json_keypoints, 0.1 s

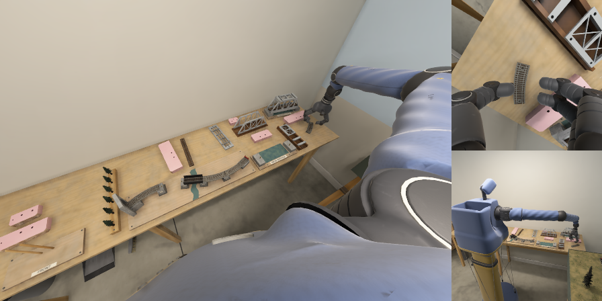R 683 -928 82, 6 0 -100, 73 68 4, 40, tips 0 -32 159, 15 30 160, -15 30 160. Base. Head -21 52. Camera 126 -39 836, 57 -21 -79, -36 -93 -1
{"arm": {"points": [676.1, -928.6, 201.4, 661.1, -948.5, 80.3, 704.8, -907.9, 82.9], "thumb": [0.0, -31.9, 159.3], "index": [15.2, 30.2, 160.4], "middle": [-15.2, 30.2, 160.4]}, "base": [0.0, 0.0, 0.000], "head": [-0.366, 0.910]}

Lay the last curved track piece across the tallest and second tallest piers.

{"arm": {"points": [687.6, -953.4, 183.6, 665.8, -972.3, 63.4, 711.8, -934.3, 63.9], "index": [15.2, 30.3, 160.4], "middle": [-15.2, 30.3, 160.3]}, "head": [-0.365, 0.910]}
